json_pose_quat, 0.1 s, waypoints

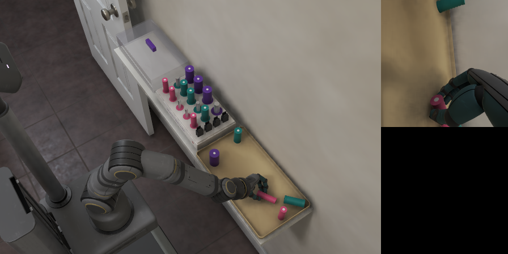R 494 -237 18, 29 -41 -86, 89 46 8, 18, tips 13 22 104, 18 52 106, 4 52 105. Base. Camera 12 -651 1347, 28 48 -83, 83 -56 -4
{"arm": {"position": [0.494, -0.237, 0.018], "rotation": [0.240, 0.510, 0.820, -0.103], "gripper": 0.018, "thumb": [0.013, 0.022, 0.104], "index": [0.018, 0.052, 0.106], "middle": [0.004, 0.052, 0.105]}, "base": [0.000, 0.000, 0.000]}

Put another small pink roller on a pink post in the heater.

{"arm": {"position": [0.493, -0.237, 0.018], "rotation": [0.239, 0.510, 0.820, -0.104], "gripper": 0.001, "thumb": [0.014, 0.035, 0.102], "index": [0.017, 0.044, 0.104], "middle": [0.003, 0.052, 0.105]}, "base": [0.001, 0.000, 0.000]}
